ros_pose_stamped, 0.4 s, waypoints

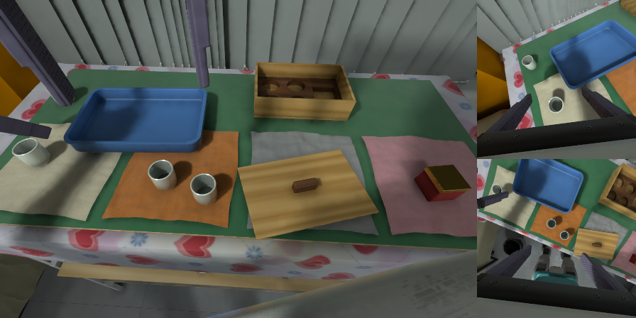R 370 44 314, 0 0 -100, 0 -100 0, 128. L 566 347 133, 50 -21 -84, -51 -86 -9, 128. Base. Head -12 53. Camera 142 -16 460, 58 -13 -80, -22 -98 0
right_pose: {position: {x: 0.3700, y: 0.0436, z: 0.3142}, orientation: {x: -1.000, y: 0.000, z: 0.000, w: 0.000}}
right_gripper: {position: 0.1280}
left_pose: {position: {x: 0.5664, y: 0.3468, z: 0.1330}, orientation: {x: 0.921, y: -0.267, z: 0.282, w: 0.032}}
left_gripper: {position: 0.1280}
base: {forward: 0.0000, left: 0.0000, turn_left: 0.000}
head: {pan: -0.217, tilt: 0.930}

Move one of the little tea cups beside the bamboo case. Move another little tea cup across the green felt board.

right_pose: {position: {x: 0.3701, y: 0.0436, z: 0.3144}, orientation: {x: -1.000, y: 0.000, z: 0.000, w: 0.000}}
left_pose: {position: {x: 0.5250, y: 0.3696, z: 0.1539}, orientation: {x: 0.978, y: -0.138, z: 0.158, w: 0.021}}
base: {forward: 0.0001, left: 0.0001, turn_left: 0.000}
